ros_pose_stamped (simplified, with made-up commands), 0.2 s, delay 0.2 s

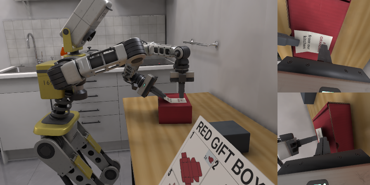R 461 -2 109, 81 -29 -51, -53 2 -85, 0. L 549 -10 112, 0 0 -100, 100 -4 0, 0. Base. Camera 384 -1099 428, -4 96 -26, 100 3 -4
right_pose: {position: {x: 0.4611, y: -0.0018, z: 0.1089}, orientation: {x: -0.555, y: 0.668, z: -0.427, w: 0.252}}
right_gripper: {position: 0.0002}
left_pose: {position: {x: 0.5494, y: -0.0095, z: 0.1117}, orientation: {x: -0.722, y: -0.692, z: 0.002, w: 0.000}}
left_gripper: {position: 0.0000}
base: {forward: 0.0000, left: 0.0000, turn_left: 0.000}

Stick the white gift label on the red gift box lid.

right_pose: {position: {x: 0.4589, y: -0.0003, z: 0.1090}, orientation: {x: -0.555, y: 0.668, z: -0.426, w: 0.252}}
right_gripper: {position: 0.0122}
left_pose: {position: {x: 0.5484, y: -0.0072, z: 0.0952}, orientation: {x: -0.718, y: -0.696, z: 0.002, w: 0.000}}
